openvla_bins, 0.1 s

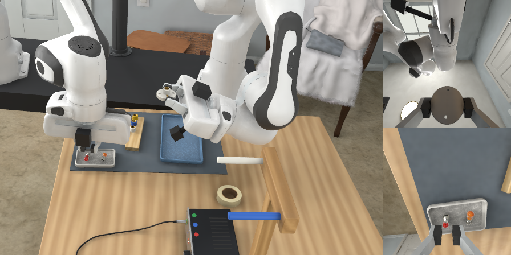R -254 49 1156, -11 79 60, 99 12 2, 15. L -51 -75 1081, -87 -31 -38, 13 59 -79, 44. Camera 784, 11 -80 -59

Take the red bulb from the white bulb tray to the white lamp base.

128 129 129 128 129 129 48 128 128 128 128 128 128 108
